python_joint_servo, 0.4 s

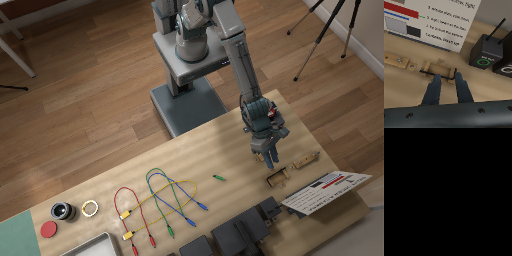R joints 11 31 11 105 9 1 144, 714 -14 955, 70 5 -72, 30 -93 23, 24. Torso joints 476. Base. Camera 820 -374 1841, -37 17 -91, 46 89 -2
arm.servo_j([0.192, 0.535, 0.184, 1.824, 0.163, 0.021, 2.509])
arm.gripper.move(0.024)
torso.move(0.476)
base.move(0.000, 0.000, 0.000)

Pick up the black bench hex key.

arm.servo_j([0.416, 0.735, 0.442, 1.808, 0.216, -0.302, 2.621])
